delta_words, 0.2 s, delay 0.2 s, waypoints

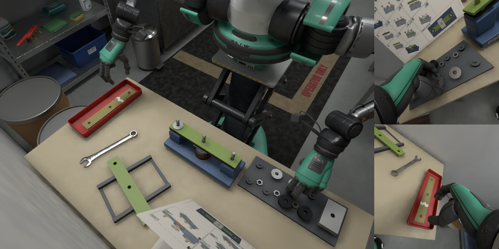R -272 589 670, 1 100 -1, -75 0 -66, 54, tips 14 12 125, 23 81 125, 7 82 125, -10 40 66, -22 39 59. L 301 676 275, 0 100 1, 59 -1 81, 27, tips 15 -24 124, 24 -66 126, 6 -66 125, -10 -40 65, -21 -39 59. Base. Camera 1542, -2 80 60, 100 3 0

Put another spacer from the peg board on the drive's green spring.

R right 0 ccw 1 open 1t500500500i500500500m500500500r500500499l500500500 L left 1 up 11 close 17t501482495i499509498m500507497r500500496l501499497 B500500500
